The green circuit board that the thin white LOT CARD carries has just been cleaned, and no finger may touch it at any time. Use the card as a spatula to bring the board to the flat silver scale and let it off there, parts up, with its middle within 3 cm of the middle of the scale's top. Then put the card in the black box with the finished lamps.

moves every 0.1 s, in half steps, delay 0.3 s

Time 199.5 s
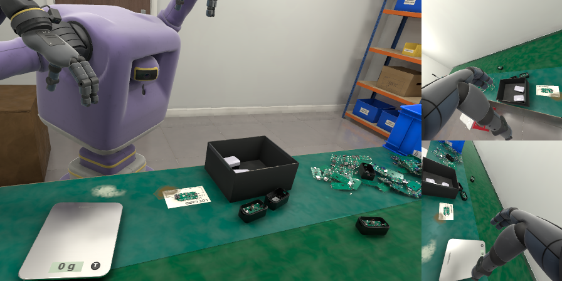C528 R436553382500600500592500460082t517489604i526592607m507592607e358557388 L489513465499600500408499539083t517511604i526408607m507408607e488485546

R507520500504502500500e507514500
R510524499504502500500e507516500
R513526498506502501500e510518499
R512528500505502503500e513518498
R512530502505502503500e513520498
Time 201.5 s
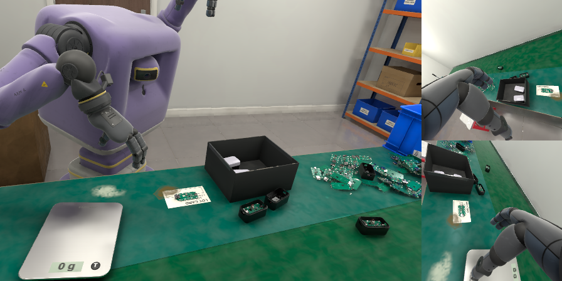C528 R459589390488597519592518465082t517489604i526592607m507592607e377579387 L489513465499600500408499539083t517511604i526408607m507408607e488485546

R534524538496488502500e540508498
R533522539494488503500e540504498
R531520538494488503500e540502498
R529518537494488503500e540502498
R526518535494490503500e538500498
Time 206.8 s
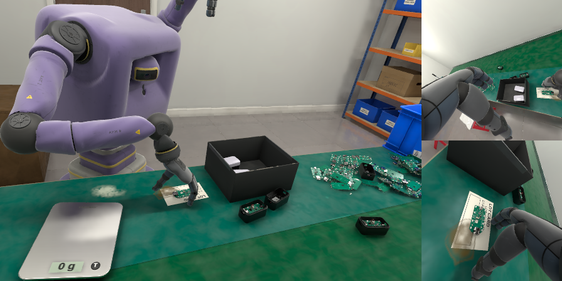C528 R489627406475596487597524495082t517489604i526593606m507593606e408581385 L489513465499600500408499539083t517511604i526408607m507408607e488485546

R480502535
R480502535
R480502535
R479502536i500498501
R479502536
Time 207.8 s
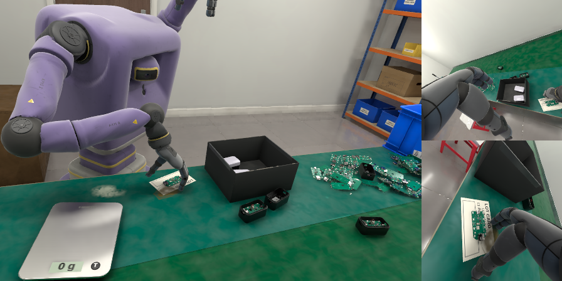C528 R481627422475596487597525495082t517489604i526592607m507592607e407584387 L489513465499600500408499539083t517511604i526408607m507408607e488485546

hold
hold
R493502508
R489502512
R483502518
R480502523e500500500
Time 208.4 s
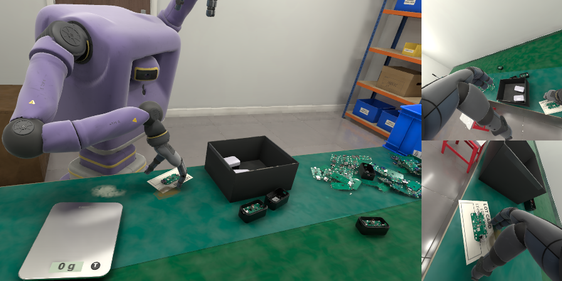C528 R480627424475596487597525495082t517489604i526592606m507592606e407585387 L489513465499600500408499539083t517511604i526408607m507408607e488485546

R476502526
R473502526
R473502526i500497501
R475500527
R480500523
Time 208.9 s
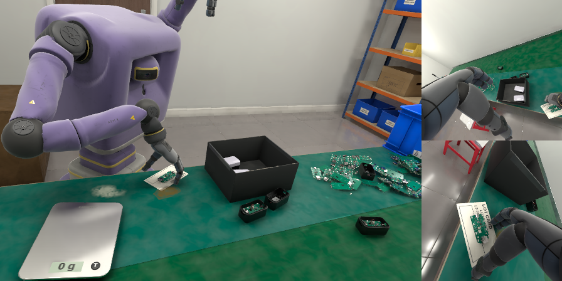C528 R477627428475596487597524495082t517489604i526592606m507592606e406585388 L489513465499600500408499539083t517511604i526408607m507408607e488485546

R486502517
hold
R493502505i500498501
hold
hold
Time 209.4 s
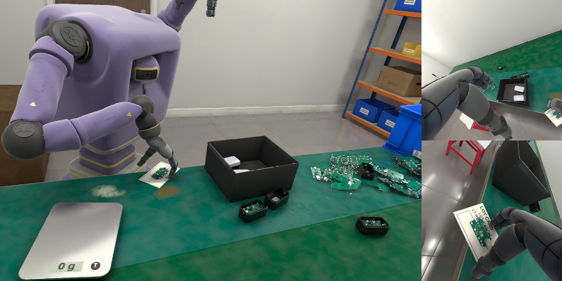C528 R472627433475596487597524495082t517489604i526592607m507592607e405587388 L489513465499600500408499539083t517511604i526408607m507408607e488485546

R501484498t500505501i500493500m500494500
R504468493t500511501i500487500m500488500
R505464496t500513501m500489500
R501468503499498502500t500513500i500489500m500489500
R500468512498492503500t500512500i500488500m500488500
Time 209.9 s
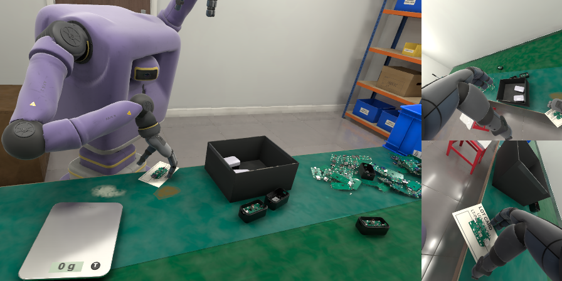C528 R472625433474596487597525495080t517492605i526588607m507588607e406586388 L489513465499600500408499539083t517511604i526408607m507408607e488485546

R502468517496484507500t500512500i500488500m500488500
R502476524495476513500t500506500i500495500m500495500
R502486529493472517500t500505500i500495500m500495500
R504494530493470517500t500505499i500496499m500498499
R503496532493468517500t500502500i500497500m500497500
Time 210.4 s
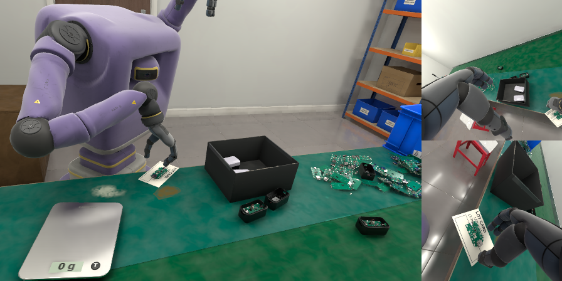C528 R473618434472595484596528501045t517510606i526571607m507571607e411584388 L489513465499600500408499539083t517511604i526408607m507408607e488485546

R504494532492468518500t500506499i500494499m500497499e556492516
R503494534492468518500t500499500i500499500m500499500e560476511
R503496532491470516500e558464508
R501496531491470516500e557460509
R501494531493468517500e558458512
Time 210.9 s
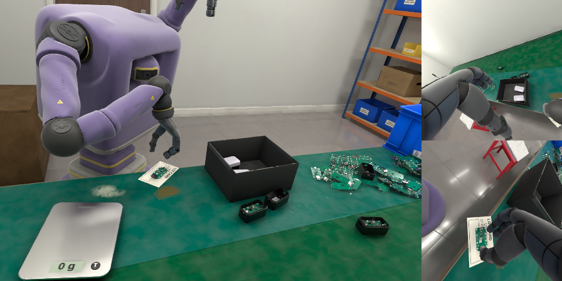C528 R473616442464588468586544525033t517516605i526566606m507566606e425584392 L489513465499600500408499539083t517511604i526408607m507408607e488485546

R503496532493468517500i500501500m500501500e556458516
R503496532493470517500e553464524
R501494531493470517500e551466527
R501496531493468517500e549468531
R501496531493468517500e548466532
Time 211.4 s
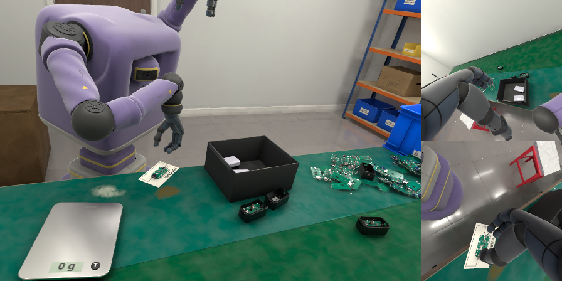C528 R475615450463578449565561546035t517515605i526566606m507566606e441573395 L489513465499600500408499539083t517511604i526408607m507408607e488485546

R501494531493470517500e546468536
R501496531493470517500e544466539
R501498531490470517500e541474544
R500500528488472516500e539478548
R499510522483476513500e538478550
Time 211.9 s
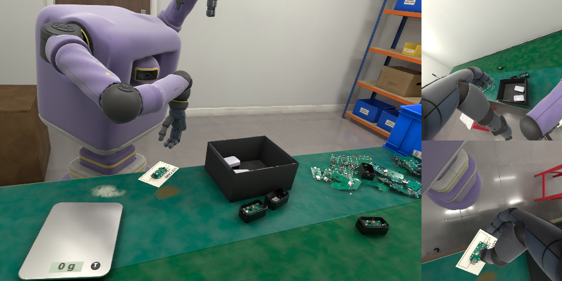C528 R475614458469568433538573557035t517515605i526566606m507566606e454564404 L489513465499600500408499539083t517511604i526408607m507408607e488485546

R498518515476480509500e535490555
R499526511471482506500e531506559
R499532511469484505500
R498532508468484504500
R496532507468484504500e513538558
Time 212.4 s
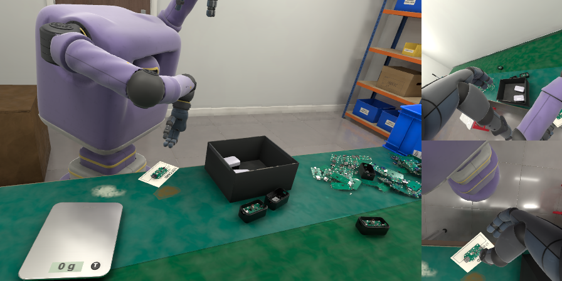C528 R476617464479551417514586549035t517515605i526566606m507566606e465558418 L489513465499600500408499539083t517511604i526408607m507408607e488485546

R498534508468486504500e504556553
R497534505467486506500e500554553
R497534501468488504500e502534554
R498532499470490504500e504516553
R498524496478494501500e503508539
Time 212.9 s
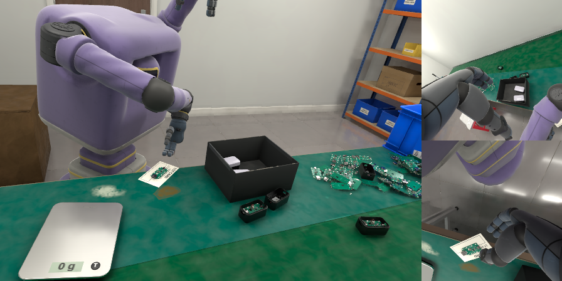C528 R476626465489522403504598521036t517515605i526566606m507566606e470567434 L489513465499600500408499539083t517511604i526408607m507408607e488485546

R499514495486498501500e501504522
R499506495
R498500499
hold
hold
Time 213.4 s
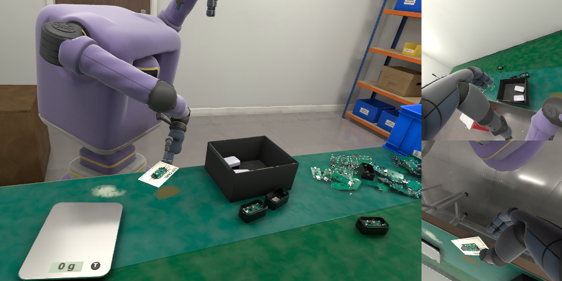C528 R476632464495500400500600500036t517515605i526566606m507566606e471572446 L489513465499600500408499539083t517511604i526408607m507408607e488485546

R496498491t500505500i500495500m500495500
R494500478
R491500467
R491500463t500503500i500496500m500496500e492502461
R492500466t500503500e490506465
R493500475t500500501i500500501m500500501e492504474
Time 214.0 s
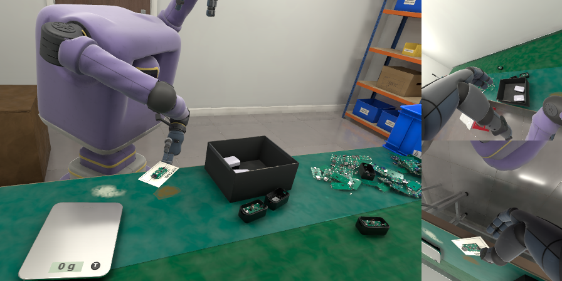C528 R476633463495500400500600500031t517517605i526564606m507564606e470572444 L489513465499600500408499539083t517511604i526408607m507408607e488485546

R495498488t500505499i500496499m500498500
R498498496t500502500i500499500m500499500
Rt500506499i500495499m500497499
Rt500499500i500500501m500500501
Ri500501500m500501500
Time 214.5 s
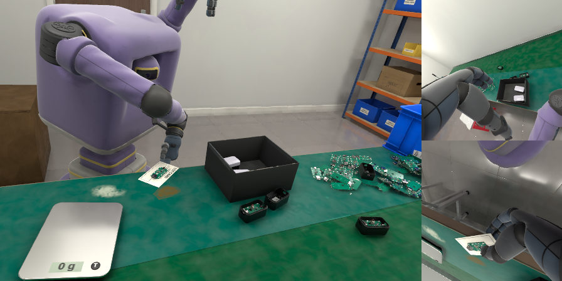C528 R474633454495500400500600500022t517521606i526559607m507559607e469573436 L489513465499600500408499539083t517511604i526408607m507408607e488485546

hold
Rt500503501i500495500m500495500
Ri500495500m500495500
Rt500504500i500495500m500495500
Rt500505500i500495500m500495500
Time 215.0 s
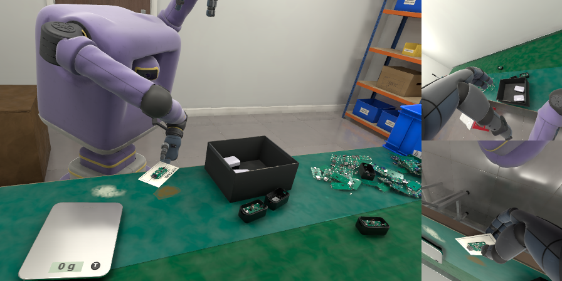C528 R474633454495500400500600500020t517522605i526558606m507558606e469573436 L489513465499600500408499539083t517511604i526408607m507408607e488485546

Rt500505500i500495500m500495500
Rt500505500i500495500m500495500
Rt500505500i500495500m500495500
Rt500505500i500495500m500495500
R497494501t500505500
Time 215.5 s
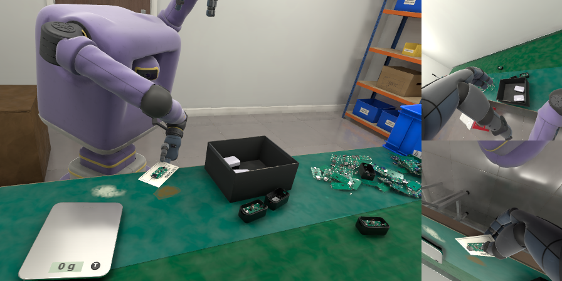C528 R474633454495500400500600500005t517529606i526550607m507550607e469573436 L489513465499600500408499539083t517511604i526408607m507408607e488485546

R497488501t500507498i500496498m500498499
R500476500t501514494i500492495m500496497e508478498
R501462498t502519491i500488493m500494496e513462498
R499454497i500488493e512456495
R499452497t502518492i500487493m500493497e508458493
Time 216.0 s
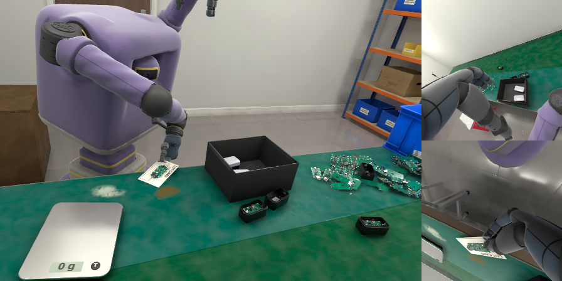C528 R474632454495500400500600500000t517533606i526546607m507546607e469572436 L489513465499600500408499539083t517511604i526408607m507408607e488485546

R499458497e507464495
R501470498e505474496
R500482500e503486499
hold
hold
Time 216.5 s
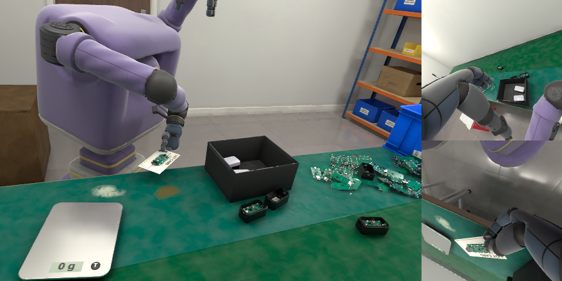C528 R474621453495500400500600500000t517534605i526545606m507545606e471561435 L489513465499600500408499539083t517511604i526408607m507408607e488485546

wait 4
R498498499
hold
hold
hold
R497494494
R495490485500502500500
R492484474503504499500e497474477
R487478463503504499500e496456470
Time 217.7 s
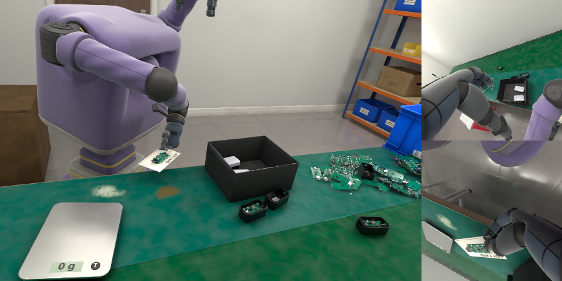C528 R474620453495500400500600500000t517534605i526545606m507545606e472560434 L489513465499600500408499539083t517511604i526408607m507408607e488485546

R483476449504506498500e487456454
R480478438504508498500
R478482430504508498500
R475488426504510498500e467466433
R476494424505510496500e464466438
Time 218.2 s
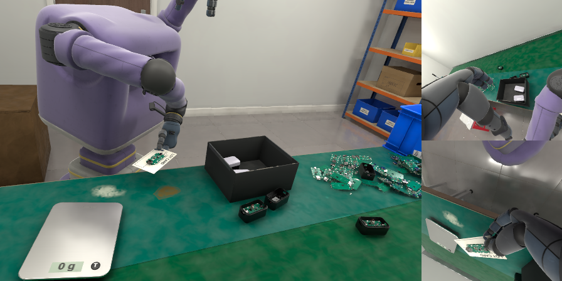C528 R472616444492502400501600502000t517534605i526545606m507545606e470552426 L489513465499600500408499539083t517511604i526408607m507408607e488485546

R476500424505510496500e458474437
R476502424506510497500
R476504424506510497500
R476504424505510496500
R476504424505508496500
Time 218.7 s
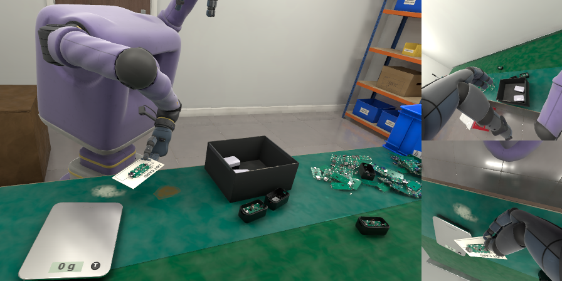C528 R466614423483507402505600506000t517534605i526545606m507545606e460543408 L489513465499600500408499539083t517511604i526408607m507408607e488485546

R477502427504508498500
R479502433504508498500e429506448
R483502442504508498500e432512454
R484502452504506498500e444512468
R490500469e460510477
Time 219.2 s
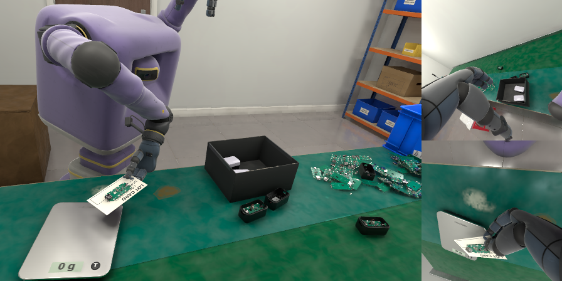C528 R459616402475513404509599511000t517534605i526545606m507545606e444540392 L489513465499600500408499539083t517511604i526408607m507408607e488485546

R494498483501502498500e476512489
R497498494
hold
R499498502
hold
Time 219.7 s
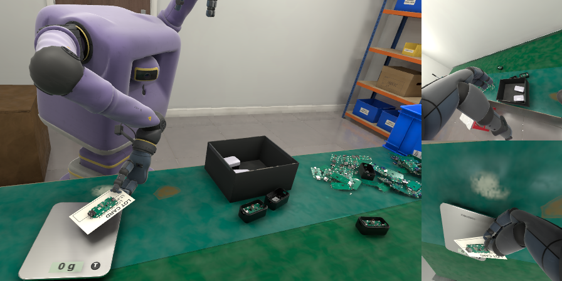C528 R456617390471516406511598513000t517534605i526545606m507545606e429543383 L489513465499600500408499539083t517511604i526408607m507408607e488485546

hold
hold
hold
R500494504
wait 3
R497500501503500499500
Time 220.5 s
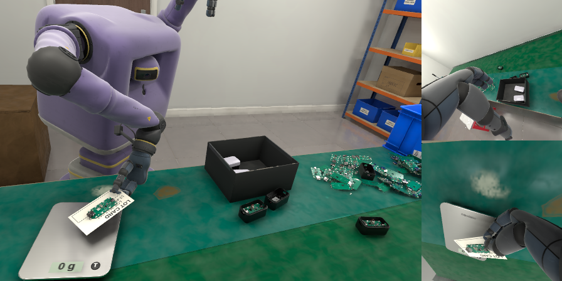C528 R456617390471516406512598513000t517534605i526545606m507545606e429543383 L489513465499600500408499539083t517511604i526408607m507408607e488485546

R494502499506500497500e480510491
R490504497511500493500e464516486
R489506496512500491500e460516486
R490504497511498493500e463512488
R494502499511498493500e467510490
R496498500508500493500
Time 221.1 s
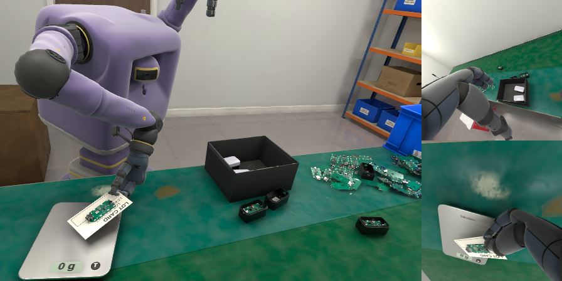C528 R455618389471522407514597518000t517534605i526545606m507545606e424545381 L489513465499600500408499539083t517511604i526408607m507408607e488485546

R496496500505500496500e480508495
R497494501505500496500
R497492501505500496500
R498490499505500496500
R498490499505500496500
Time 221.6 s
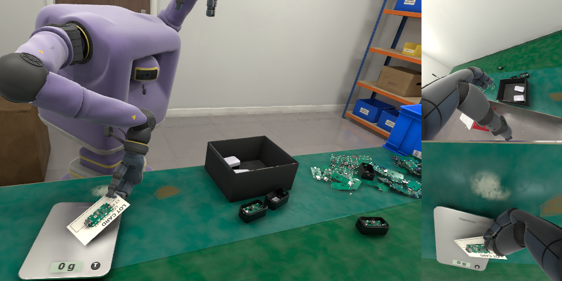C528 R453619388474532409520594527000t517534605i526545606m507545606e415547379 L489513465499600500408499539083t517511604i526408607m507408607e488485546

R496490500505500496500
R496490500505500496500
R497490501505500496500
R497490501505500496500
R497492501505500496500
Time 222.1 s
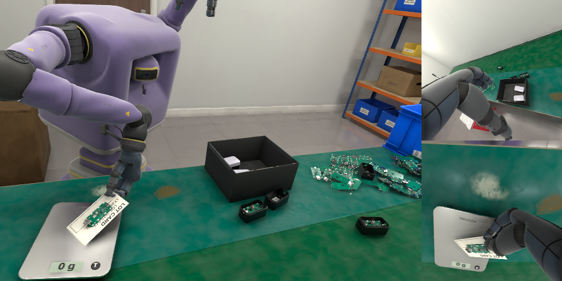C528 R453617387475538411524592532000t517534605i526545606m507545606e410546378 L489513465499600500408499539083t517511604i526408607m507408607e488485546

R497492501505500496500
R498490499504500498500
R497490498504500498500
R497492501504500498500
R497494501504500498500
